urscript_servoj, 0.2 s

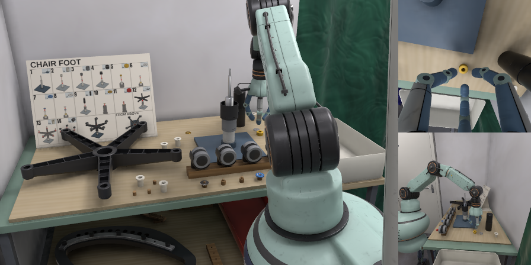R joints 106 54 70 11 59 -2, -209 -606 79, 0 0 -100, -35 -94 0, 33, tips 0 -25 147, 21 12 147, -21 12 147. Torso joints 216. Base. Camera 294 576 581, -21 -89 -40, -97 24 -2
servoj([1.8588, 0.9501, 1.2286, 0.1986, 1.0231, -0.0363])
rq_move(196)
set_thumb([0.000, -0.025, 0.147])
set_index([0.021, 0.012, 0.147])
set_middle([-0.021, 0.012, 0.147])
set_torso([0.216])
set_base([0.000, 0.000, 0.0000])

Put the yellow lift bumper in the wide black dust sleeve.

servoj([1.8659, 0.9647, 1.2329, 0.1974, 1.0056, -0.0363])
rq_move(197)
set_base([0.000, 0.000, 0.0001])
